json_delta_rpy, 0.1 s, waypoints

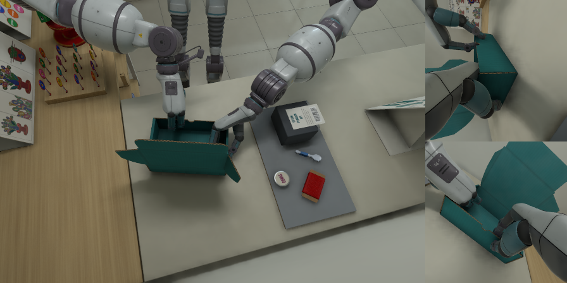R 636 -28 880, 13 -4 -99, 99 11 12, 0, tips 22 50 153, 31 68 154, 6 66 154. L 735 142 850, 75 3 -66, -5 100 -1, 4, tips 22 -50 150, 30 -74 153, 6 -76 154. Base. Camera 1036 75 1633, -40 2 -92, -4 100 4

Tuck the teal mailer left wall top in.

{"right": {"position": {"x": -0.6, "y": 0.1, "z": -3.1}, "rotation": {"roll": 0.0, "pitch": 0.3, "yaw": 0.2}, "thumb": {"thumb_x": -2.2, "thumb_y": 10.3, "thumb_z": -3.9}, "index": {"index_x": -0.9, "index_y": -7.0, "index_z": -2.7}, "middle": {"middle_x": 0.0, "middle_y": -4.4, "middle_z": -2.0}}, "left": {"position": {"x": 6.4, "y": -3.3, "z": -13.5}, "rotation": {"roll": 0.6, "pitch": -8.0, "yaw": -2.0}, "grip": 0.00, "thumb": {"thumb_x": 1.1, "thumb_y": -3.7, "thumb_z": -0.7}, "index": {"index_x": 0.2, "index_y": 5.5, "index_z": -1.0}, "middle": {"middle_x": 0.2, "middle_y": 3.0, "middle_z": -1.0}}, "base": {"forward": 0.0, "left": 0.1, "turn_left": 0.0}}
